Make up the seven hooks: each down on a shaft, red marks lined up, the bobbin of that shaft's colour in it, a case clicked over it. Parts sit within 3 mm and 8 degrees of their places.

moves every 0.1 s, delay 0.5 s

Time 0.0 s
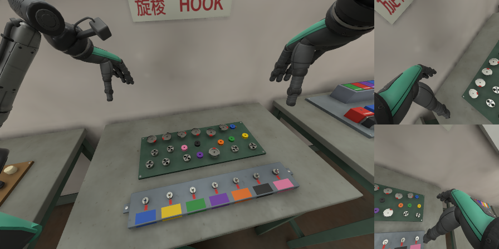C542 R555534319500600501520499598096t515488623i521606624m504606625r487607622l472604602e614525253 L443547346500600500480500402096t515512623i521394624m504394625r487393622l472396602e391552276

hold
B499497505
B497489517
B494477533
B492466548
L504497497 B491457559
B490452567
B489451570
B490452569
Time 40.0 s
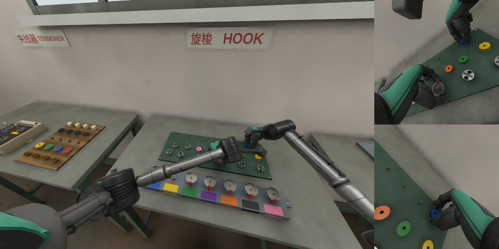C539 R576622362500600500496500600021t515528625i524563625m506564626r490540567l478539560e597578255 L536621336500600500494500400038t515481625i524428626m506427626r490460566l478461560e453586287

R473487489500489500500m500494498r500500497l500500498 L472485500500512500500t500489498r500500497l500500498
R456493484500483500500r500500497l500500498 L456490500499518500500r500499497l500500498e445496501
R445495481500478500500 L445489500499522500500e431491497
R440496479500476500500r500501498l500501498 L440487499500525500500r500499497l500499498
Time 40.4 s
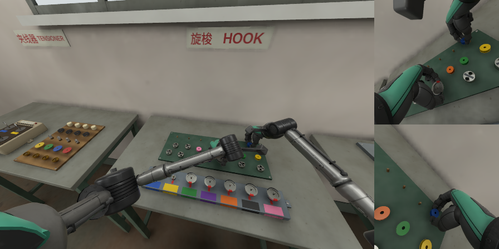C539 R576619362500600500496500600018t515530624i524563625m506564625r490540563l479539556e598577255 L536618336500600500494500400036t515478624i524427625m506426625r490460562l479460557e453585287

R441496478500476500500e494502504 L440487499500526500500
R441496478499476501500 L440487499500526501500
R441496478499476501500t500511497r499501499l500501499 L440487499500525501500r500499499l500499499
R441496478500476501500 L440487500499525500500
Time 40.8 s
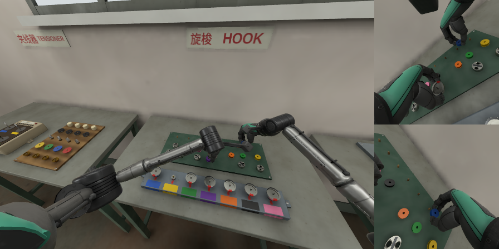C539 R563614357500600500477500597018t515530624i524563625m506563625r490540559l479539554e598577254 L523611335500600500475500403035t515478624i524429625m506428625r490459559l479460554e439584288

R441496478500476500500 L439488500499525500500
R441496479500476500500r500501499l500501499 L439488500499525500500
R441496479500476501500 L439488500499525500500
R441496478500477501500 L440487501499526500500
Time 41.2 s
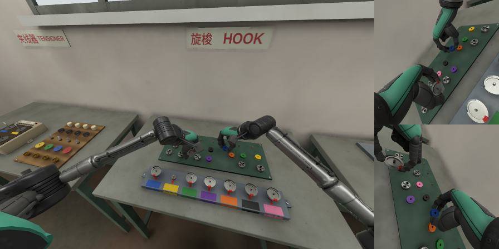C539 R538612347500600500445500584018t515530624i524563625m506563625r490541558l479540552e596578256 L498606335500600501441500419035t515478624i524429625m506428625r490459557l478459552e410576282

R442496478500477500500 L440487501500526500500
R442496479500476500500 L440487500500525500500
R442495479499476501500 L439487500499525500500
R443497479499478501500 L441487500499524500500
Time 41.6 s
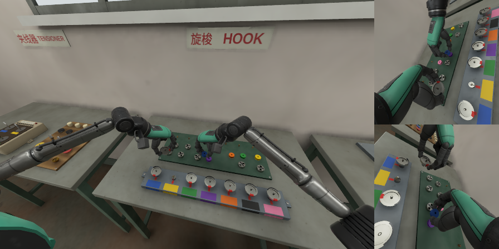C539 R513611338501600500419500559018t515530624i524563625m506564625r490542557l478541551e588580261 L473601334500600500416500445035t515478624i524429625m506428625r490458556l478458551e388560270

R447497481500479501500 L446489500499522500500
R459498485500483501500e473488512 L458492500499518500500
R472498490500489501500e484485511 L470494500499513500500
R487500495500495500500e494490506 L485496500
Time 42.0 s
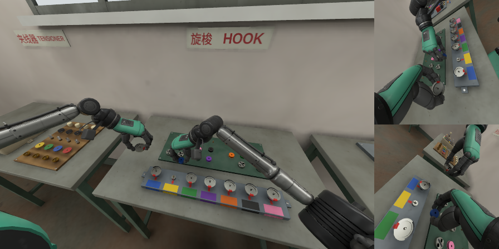C539 R489609328501600500404501528018t515530624i524563625m506564625r490542556l478542551e575579268 L448596333500600501402500479035t515478624i524429625m506428625r490458556l478458551e380545261

L495498500499502501500
R501500499
hold
hold
